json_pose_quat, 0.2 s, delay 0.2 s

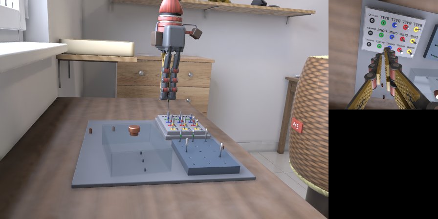R 560 -31 110, -1 2 -100, -44 90 2, 5. Camera 546 726 251, 2 -97 -24, -100 -4 6
{"arm": {"position": [0.560, -0.031, 0.110], "rotation": [0.003, 0.225, -0.974, -0.008], "gripper": 0.005}}

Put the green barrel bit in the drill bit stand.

{"arm": {"position": [0.563, -0.041, 0.086], "rotation": [0.003, 0.225, -0.974, -0.001], "gripper": 0.000}}
